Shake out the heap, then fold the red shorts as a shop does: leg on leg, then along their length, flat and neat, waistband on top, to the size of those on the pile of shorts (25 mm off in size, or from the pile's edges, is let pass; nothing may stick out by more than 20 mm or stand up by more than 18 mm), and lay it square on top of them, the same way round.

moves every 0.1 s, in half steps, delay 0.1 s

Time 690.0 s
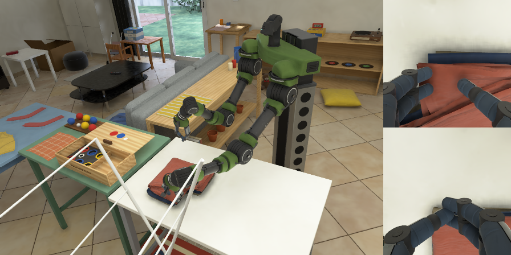C531 R466732603500600500592500462000t500499640i512503645m488503646e531728647 L454753510489596527418476552032t500522646i512470649m488475648e541716540

L504448503492498497500i500504499
L509448505487498495500i500513497
L515450504483498492500i500514497
L524452504481498491500
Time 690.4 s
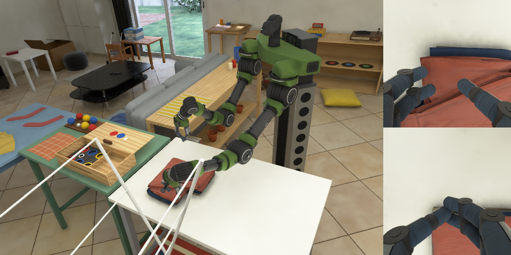C531 R467732603500600500592500462000t500496642i512504647m488505647e531728647 L454746510490596524418478552031t500522646i512469649m488478647e540716540

L532456503480498490500i500505499
Rt500509495i500492496m500491496 L538460502480498490500
Rt500519488i500484491m500483491 L543466502480498490500
Rt500521486i500482489m500481489 L546472503480500490500
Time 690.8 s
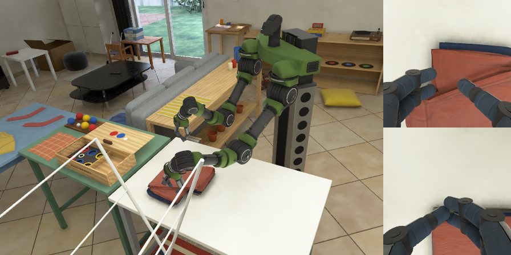C531 R466732603500600500592500462000t500497641i512503646m488503646e531728647 L459739510495599513416489553026t500522646i512479647m488479647e541719543

Rt500513493i500489494m500488494 L546478503482500491500
Rt500505498i500495498m500494498 L543484502485500492500
Rt500499501i500500501m500499500 L537488503489498494500
Rt500494503i500504502m500503502 L525492502
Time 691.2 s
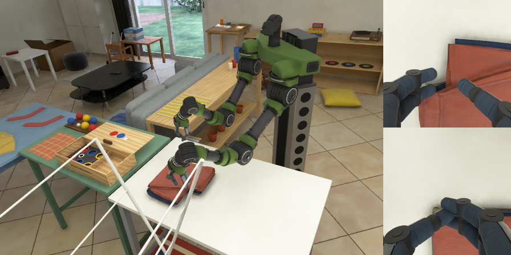C531 R466732603500600500592500462000t500500640i512501645m488501645e531728647 L465736510499600504416497554026t500522646i512479647m488479647e542721544

Rt500494502m500503501 L516496501495500498500
Rt500495502
L504498503
hold
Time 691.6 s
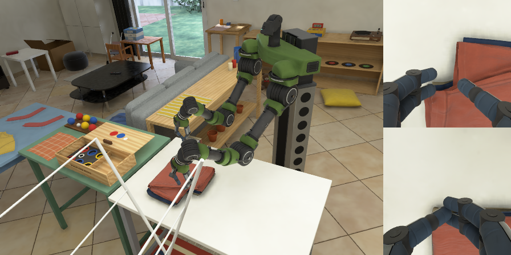C531 R466732603500600500592500462000t500495642i512505647m488504646e531728647 L468736509500600501416500554026t500522646i512479647m488479647e543723545

Rt500503499i500497499m500497499
Rt500515492i500488494m500488494 Lt500499500
Rt500523485i500480489m500480489 L505498511t500495499i500504499m500504499
Rt500517490i500485492m500485492 L510500522501500502500t500497500i500504500m500504500
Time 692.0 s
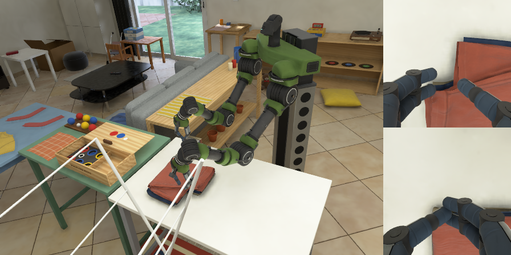C531 R466732603500600500592500462000t500499640i512502645m488502645e531728647 L468736510500600500416500554026t500521646i512479647m488479647e543723545

Rt500508496i500492496m500492496 L515502533t500494498i500505499m500505499
Rt500502500i500497499m500497499 L519504540502500504500t500487495i500510497m500510497
Rt500496502i500502501m500502501 L521508545502500504500t500498500i500502500m500502500
Rt500494503i500504502m500504502 L525512548503500505500t500494498i500506498m500506498
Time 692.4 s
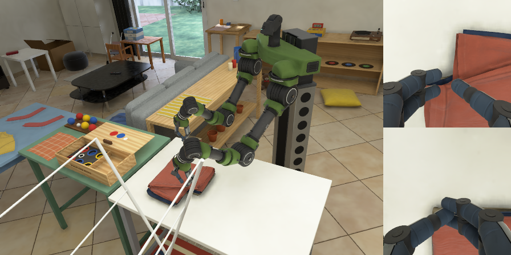C531 R466732603500600500592500462000t500499640i512502645m488502645e531728647 L470736514499600501416499554008t500511642i512487645m488487645e544726547

L526518552t500506503i500497502m500497502
Rt500495502 L526522552503500505500
L526526550503500505500
L524530546504500505500
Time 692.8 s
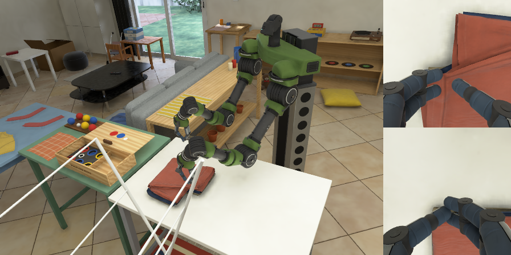C531 R466732603500600500592500462000t500494642i512505647m488505647e531728647 L474740522496600502416495554014t500516645i512485647m488485647e549734553

Rt500504498i500496498m500496498 L525534544
Rt500516492i500487493m500487493 L523536540
Rt500525485i500480488m500479488 L521542535501502502500
Rt500518490i500485492m500485492 L518544529
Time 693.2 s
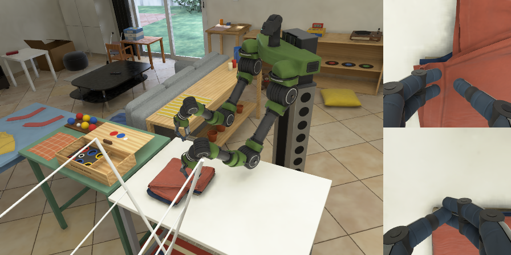C531 R466732603500600500592500462000t500500640i512501645m488501645e531728647 L478745528495600504416494554015t500517645i512485647m488484647e554739557

Rt500509496i500491496m500491496 L512546521
Rt500502500i500497499m500497499 L508542512
Rt500496502i500501501m500501501 L503538505
Rt500494502i500503501m500503501 L502532504
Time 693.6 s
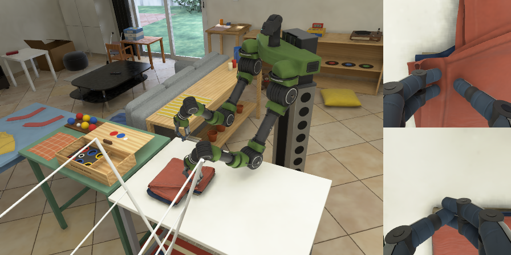C531 R466732603500600500592500462000t500499641i512503646m488503646e531728647 L479752531494600504416493554015t500517645i512485647m488484647e558743560

L502522504
hold
hold
Li500499500
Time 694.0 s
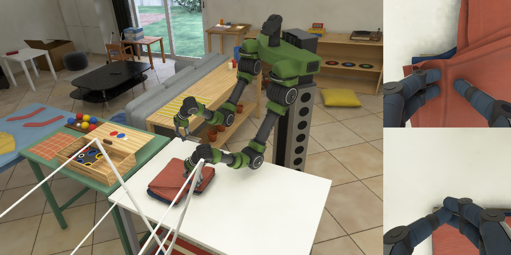C531 R466732603500600500592500462000t500497641i512504646m488504646e531728647 L479755531494600504416493554015t500517645i512485647m488485647e559744561

hold
Lm500499500
hold
Rt500499501 L503502501
Lt500501500i500498500
Rt500509495i500492496m500492496
Rt500519488i500483491m500484491
Rt500521487i500481490m500482490 L503504501i500498501m500498500
Rt500513493i500488494m500488494 L504504500
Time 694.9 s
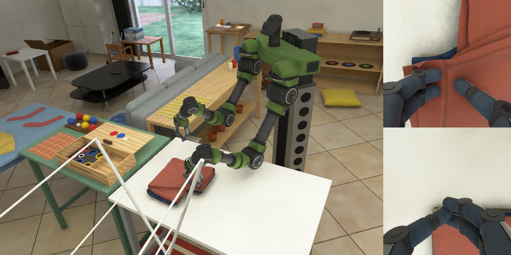C531 R466732603500600500592500462000t500500639i512501645m488502645e531728647 L479755531494600504416493554016t500517645i512484646m488485646e559744561

Rt500505498i500494498m500494498 L506502499m500498501
Rt500499500i500499500m500499500 L508502498
Rt500494503i500504502m500504502 L508504498i500497502
L508504498
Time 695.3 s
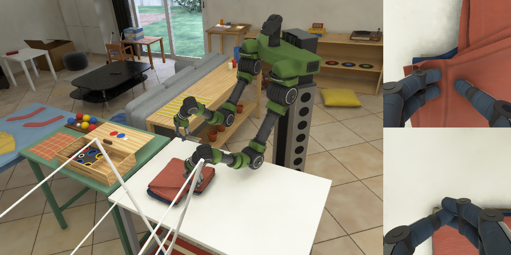C531 R466732603500600500592500462000t500499640i512502646m488502646e531728647 L479755530494600504416493554016t500518645i512485646m488485646e559744561

L510504498m500496502
L510504498t500499500i500496502
L510504498i500495502
L510504498m500495502
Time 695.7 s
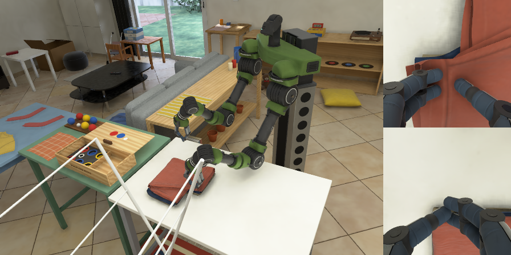C531 R466732603500600500592500462000t500495642i512505647m488505647e531728647 L480755530494600504416493554014t500518645i512486646m488486646e560744561

Rt500503498i500497498m500496498 L510504498i500494502m500494502
Rt500514492i500488494m500487494 L510504498
Rt500523485i500480489m500480489 Li500493502m500493502
Rt500517490i500485492m500485492
